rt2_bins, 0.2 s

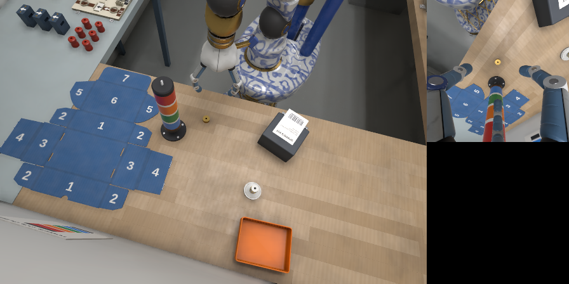R 423 -49 207, 0 -1 -100, 93 37 0, 91, tips 0 -58 146, 44 25 146, -44 26 147. Base. Camera 797 107 718, -37 -14 -92, -46 88 5

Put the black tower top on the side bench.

0 126 131 163 128 127 102 109 128 132 128 128 128 128 129 128 128 128 128 128
